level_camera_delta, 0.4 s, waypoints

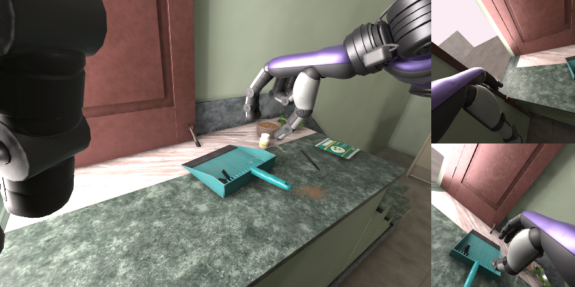R 150 204 523, -22 95 21, -62 -30 73, 70, tips 26 34 218, 42 130 219, 11 130 219, -17 71 116, -37 68 104. L 18 53 38, 0 100 0, 97 0 -23, 168, tips 26 19 216, 37 -182 218, 7 -183 219, -22 -184 213, -49 -181 180. Camera 397, 1 47 88, 100 -3 0

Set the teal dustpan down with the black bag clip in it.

done
